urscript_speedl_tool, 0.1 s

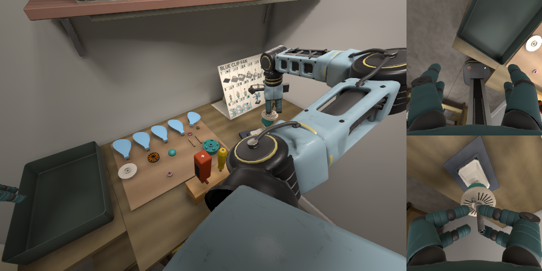R 296 407 552, 27 96 -2, 22 -4 97, 12, tips 19 -14 109, 19 14 109, -19 14 109, -19 -14 109. L -427 322 90, 0 100 0, 47 0 88, 112, tips 19 66 131, 19 -66 131, -19 -66 131, -19 66 131. Base. Head -62 45. Camera 1401, 0 71 71, 100 0 0

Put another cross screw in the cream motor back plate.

speedl(in_tool([-0.011, -0.002, -0.045, 0.02, 0.00, 0.04]), a=5) # right
rq_move(229) # right
set_thumb([0.000, 0.000, 0.000]) # right
set_index([0.000, 0.000, 0.000]) # right
set_middle([0.000, 0.000, 0.000]) # right
set_ring([0.000, 0.000, 0.000]) # right
speedl(in_tool([0.000, 0.000, 0.000, 0.00, 0.00, 0.00]), a=5) # left
rq_move(0) # left
set_thumb([0.000, 0.000, 0.000]) # left
set_index([0.000, 0.000, 0.000]) # left
set_middle([0.000, 0.000, 0.000]) # left
set_ring([0.000, 0.000, 0.000]) # left
set_base([0.000, 0.000, 0.00])
set_head([0.00, 0.00])
